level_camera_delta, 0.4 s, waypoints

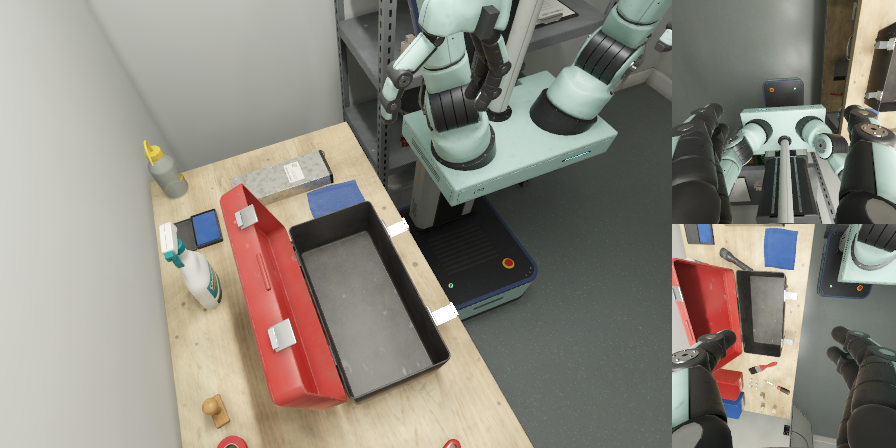R 119 396 480, -14 99 -3, 93 14 34, 126, tips 0 -76 177, 15 72 178, -15 72 178. L 535 355 566, 0 100 0, -94 0 -34, 152, tips 0 92 177, 15 -91 178, -15 -91 178. Camera 897, -6 83 56, 100 8 0

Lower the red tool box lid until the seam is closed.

R423538445494499518473t500512500i500483499m500483499 L500500500
